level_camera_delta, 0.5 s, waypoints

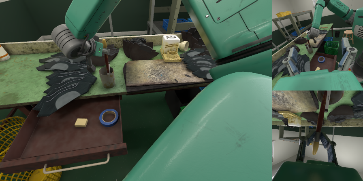R -149 257 530, 22 52 82, -95 -9 31, 18. L -407 78 155, 82 7 57, 57 0 -82, 116. Base. Camera 624, 0 70 71, 100 0 0

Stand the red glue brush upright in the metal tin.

R499576500500500500482 L500500500500500500500 B500500500
